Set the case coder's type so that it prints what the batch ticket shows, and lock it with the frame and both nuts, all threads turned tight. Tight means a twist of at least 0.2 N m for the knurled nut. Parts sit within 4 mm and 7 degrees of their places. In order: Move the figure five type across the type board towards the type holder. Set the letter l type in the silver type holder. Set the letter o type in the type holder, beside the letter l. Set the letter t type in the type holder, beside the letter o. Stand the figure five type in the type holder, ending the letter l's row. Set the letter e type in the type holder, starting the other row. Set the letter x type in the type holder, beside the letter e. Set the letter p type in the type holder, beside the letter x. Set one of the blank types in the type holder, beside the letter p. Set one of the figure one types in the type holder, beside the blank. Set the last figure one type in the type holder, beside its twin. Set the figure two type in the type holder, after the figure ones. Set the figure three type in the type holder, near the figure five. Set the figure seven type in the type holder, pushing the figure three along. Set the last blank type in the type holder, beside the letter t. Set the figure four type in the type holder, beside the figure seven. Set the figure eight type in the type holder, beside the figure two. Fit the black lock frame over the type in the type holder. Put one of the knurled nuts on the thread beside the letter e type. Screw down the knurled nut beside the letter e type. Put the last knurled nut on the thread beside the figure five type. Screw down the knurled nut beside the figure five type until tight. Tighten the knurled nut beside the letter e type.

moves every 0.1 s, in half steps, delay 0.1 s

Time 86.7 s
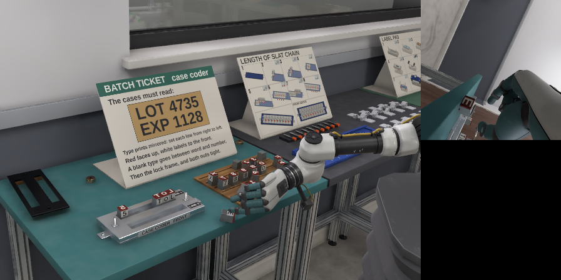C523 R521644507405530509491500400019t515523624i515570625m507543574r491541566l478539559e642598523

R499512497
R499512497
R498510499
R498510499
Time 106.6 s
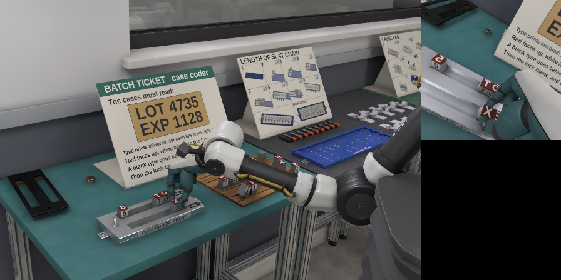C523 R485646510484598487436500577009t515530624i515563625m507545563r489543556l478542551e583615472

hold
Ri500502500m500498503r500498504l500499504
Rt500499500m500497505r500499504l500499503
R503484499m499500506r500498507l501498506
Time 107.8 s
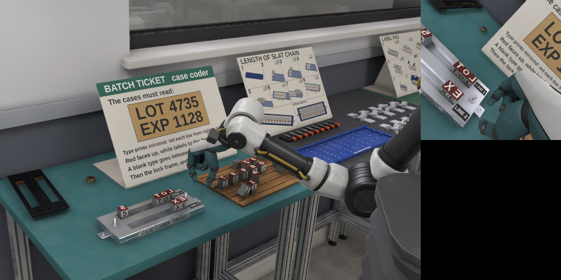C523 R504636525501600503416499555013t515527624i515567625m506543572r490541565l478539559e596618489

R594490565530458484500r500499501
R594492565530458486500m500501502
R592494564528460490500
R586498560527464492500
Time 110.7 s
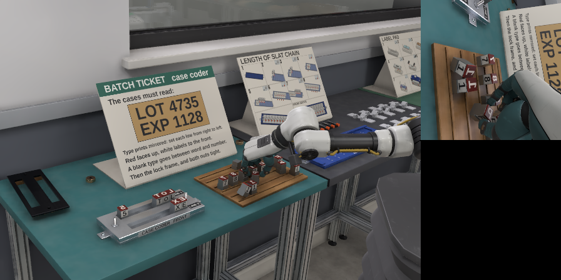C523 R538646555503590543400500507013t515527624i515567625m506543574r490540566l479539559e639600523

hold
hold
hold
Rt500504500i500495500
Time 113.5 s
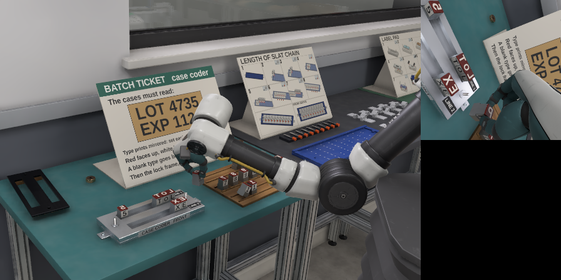C523 R492630517534590526422512562006t516532623i516560625m507545563r489542556l478541551e567606468

R420508432497530497500
R438524446497524497500
R457538463498518499500
R481546479
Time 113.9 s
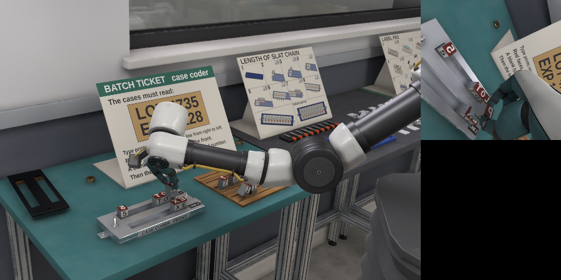C523 R479635506541589518434515574006t516532623i516560625m507545563r489542556l478541551e554592464

R495542491
R502526496
R503510499500500500500
hold
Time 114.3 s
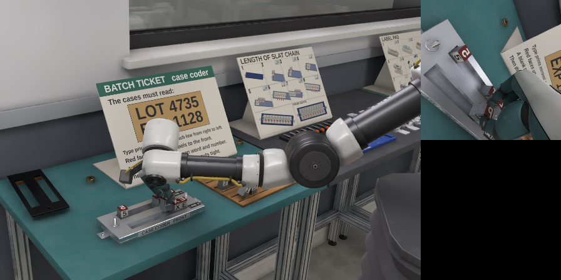C523 R478641505541590518435515575006t516532623i516560625m507545563r489542556l478541551e554591464

hold
hold
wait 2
R505494498
hold
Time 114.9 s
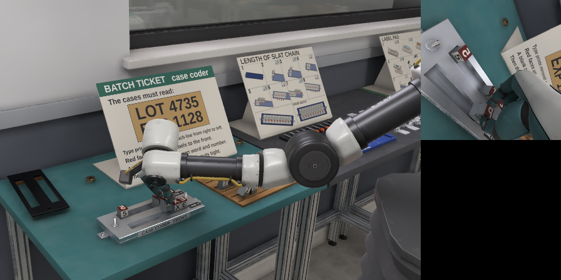C523 R479641506541590518435515575006t516532623i516560625m507545563r489542556l478541551e554592464

hold
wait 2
R503500499500502500500
R504506500500504500500
R504508500502504501500
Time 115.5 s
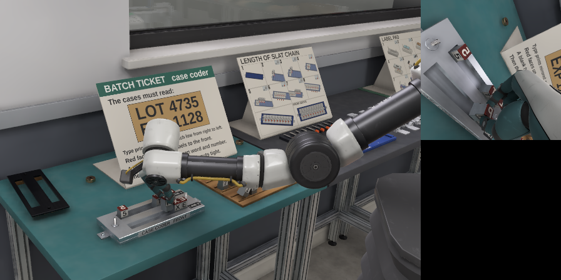C523 R479641506541590517436515575006t516532623i516560625m507545563r489542556l478541551e554592464

R504508500502504501500
R504506502502504501500
R502504501504502502500
R501500498510500508500
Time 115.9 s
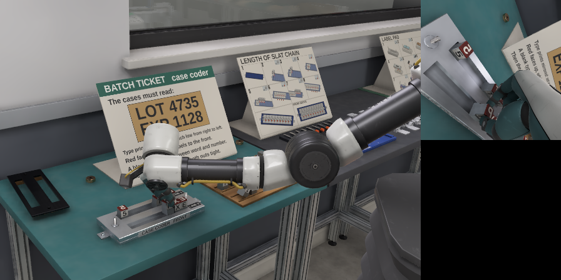C523 R479644506541590517438514577006t516532623i516560625m507545563r489542556l478541551e554592465

R507502494514500512500
R509504493514500512500
R511504494511500509500
R508506497507500505500
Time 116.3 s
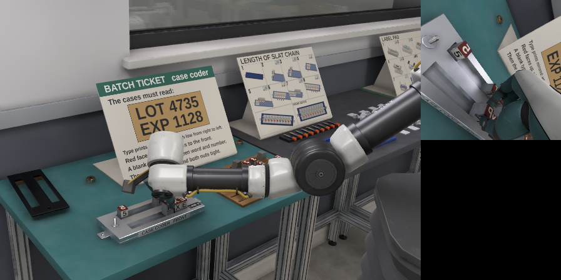C523 R480645506535590525437503578006t516532623i516560625m507545563r489542556l478541551e558597462

R507504499
R506502500
hold
R503498497
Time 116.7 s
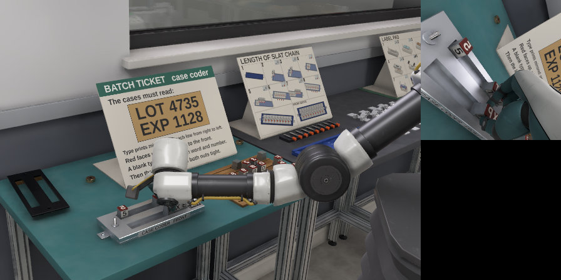C523 R481646506534590526437501578006t516532623i516560625m507545563r489542556l478541551e559598462

hold
hold
Rt501512497i502487496
Rt500503499i500496499
Rt500499500i500501500
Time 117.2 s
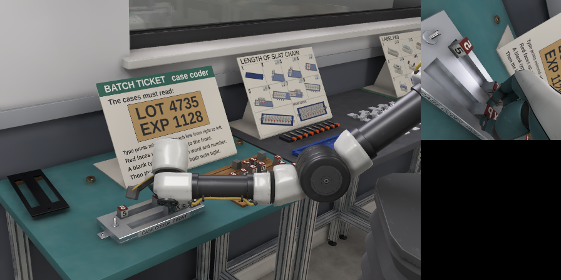C523 R481646506534590526437501578006t516532624i516561625m507545563r489542556l478541551e559598462

Rt500497500i500503500
Rt500497500
hold
Rt500499500i500501500
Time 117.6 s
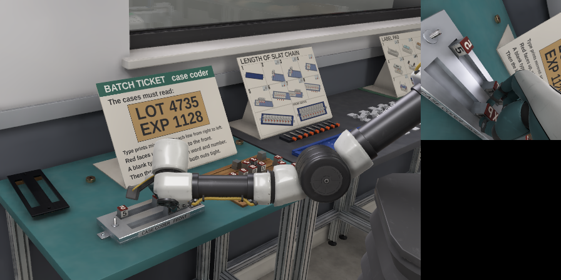C523 R481646506534590526437501578011t516529624i516564625m507545563r489542556l478541551e559598462

hold
R503490499t500501500
R504470502501502503500t500499500i500501500m500499505r500498503l500499503
R509452510499506502500i499501500m500498507r500498506
R526448537498522506500t499498501i499501500m500498508r501498506l501497504
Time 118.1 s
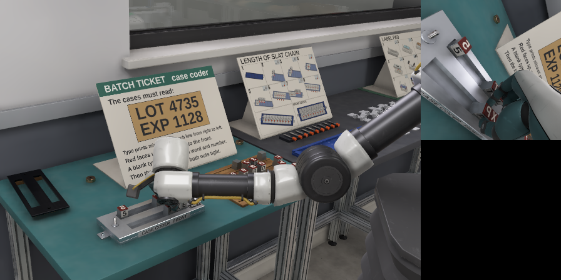C523 R481643507533591526438500578012t516528624i516565625m507544565r490541558l478541553e559598462

R543458568494536510500m500498504r500500503l501499504
R556474588492548514500i500501500m500500502r500500502l501499504
R560482594492552514500m500500502r500500502l500501503
R563488593494552515500r500500502l500500502
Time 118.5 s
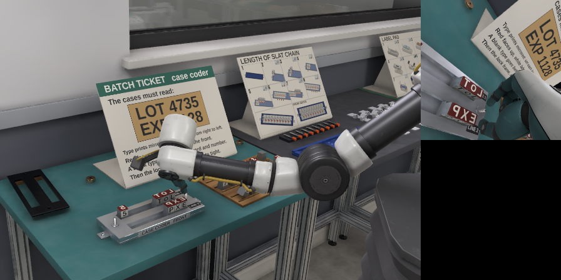C523 R489637520531594514459500591013t515527625i515567626m507542571r490540563l479539558e562600471

R563488593496552516500r500500502
R563490593498552514500m499501501r500500502
R561488593500554515500
R563488593502554516500m500501501
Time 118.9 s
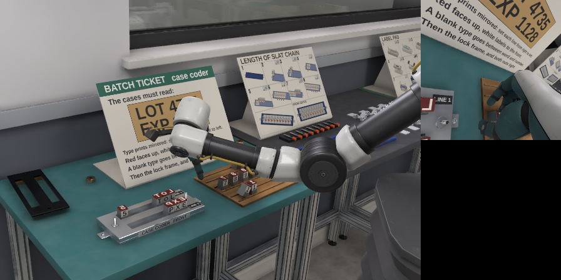C523 R501635538524597501493500600014t515527625i515567626m506542573r490540566l478539559e565601485

R564488592502552516500m500501501
R566490592502552516500
R562490591505552515500
R561490588507552514500
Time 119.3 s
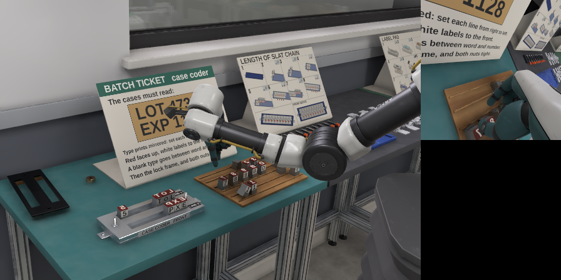C523 R513634556512599496529500596014t515527625i515567626m506543574r490540566l478539559e570600499

R558492585507550514500
R555498577508544512500
R546506562507538509500
R532520542506526507500
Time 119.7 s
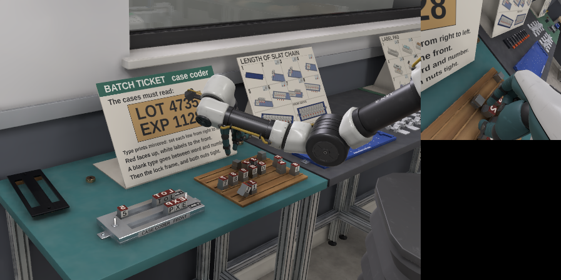C523 R523634573502600498557500582014t515527625i515567626m506543574r490540566l478539559e574597509

R519526523503516503500
R510520508
R504504502502502501500
hold
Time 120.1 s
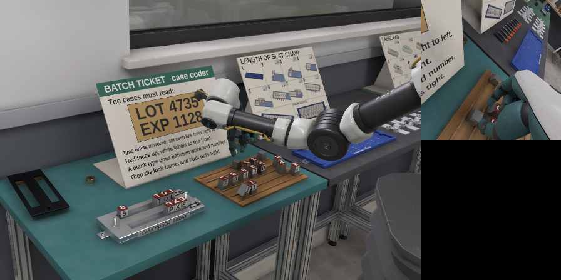C523 R526639578500600500566500575014t515527625i515567626m506543574r490540566l478539559e575596510

hold
R502498496
R502514496500498500500
R500530496
